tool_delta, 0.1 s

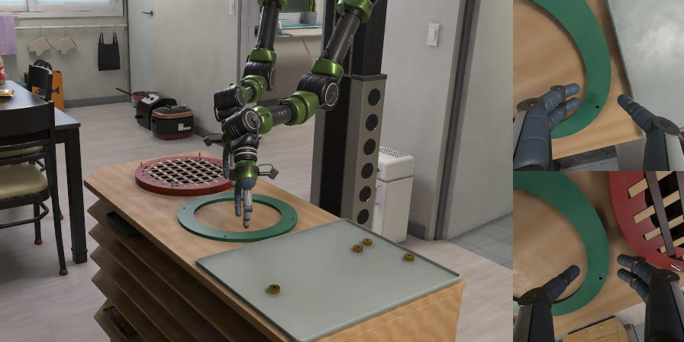R -57 619 1768, 1 100 1, -17 -1 98, 53, tips 0 -36 146, 12 35 147, -12 34 147. L -12 622 1477, 0 100 1, 15 1 -99, 54, tips 0 36 145, 12 -35 146, -12 -35 147. Base. Camera 1527, 1 32 95, 100 -3 0

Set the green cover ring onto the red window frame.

R500498507501501503501t500500500i500501500m500500500 L499502505499499501501t500499500i500500501m500500500 B500500500
